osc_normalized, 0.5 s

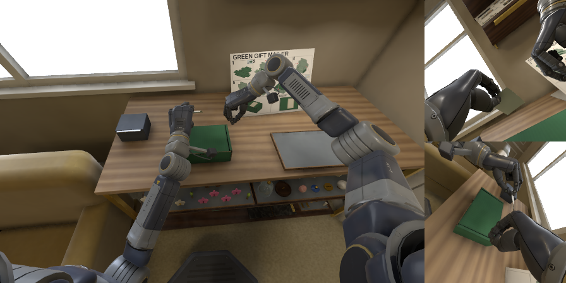R 592 -115 146, 0 2 -100, 8 100 2, 0, tips 15 43 123, 24 51 125, 6 53 125, -10 41 60, -22 40 54. L 595 52 192, 87 -7 -49, -49 3 -87, 0, tips 15 -40 123, 23 -52 125, 7 -50 124, -10 -43 56, -22 -42 51. Base. Head -3 50. Camera 111 -5 598, 64 -3 -77, -5 -100 0

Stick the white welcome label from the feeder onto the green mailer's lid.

[0.000, 0.000, 0.000, 0.000, 0.000, 0.000, 1.00, 0.000, 0.000, 0.000, 0.000, 0.000, 0.000, 0.000, 0.000, 0.000, 0.000, 0.000, 0.000, 0.000, 0.000, 0.000, -0.312, -0.320, -0.163, -0.172, -0.208, 0.219, 1.00, 0.000, 0.000, 0.000, 0.000, 0.000, 0.000, 0.000, 0.000, 0.000, 0.000, 0.000, 0.000, 0.000, 0.000, 0.000, 0.000, 0.000, 0.000, 0.000, 0.000]
